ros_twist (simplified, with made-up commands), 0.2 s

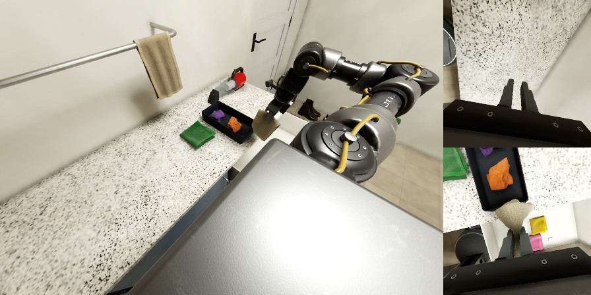R 302 -617 438, 25 -8 -97, 0 -100 8, 11. L 457 295 517, 47 -17 -87, 88 11 46, 16. Base. Head -48 52. Camera 100 -56 908, 41 -46 -79, -74 -67 0

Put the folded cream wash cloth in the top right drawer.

right_twist: {linear: {x: -0.180, y: -0.077, z: -0.077}, angular: {x: -0.22, y: 0.26, z: -0.07}}
right_gripper: {position: 0.007}
left_twist: {linear: {x: 0.000, y: 0.000, z: 0.000}, angular: {x: 0.00, y: 0.00, z: 0.00}}
left_gripper: {position: 0.016}
cmd_vel: {linear: {x: 0.000, y: 0.000}, angular: {z: 0.00}}
head: {pan: 0.00, tilt: 0.00}
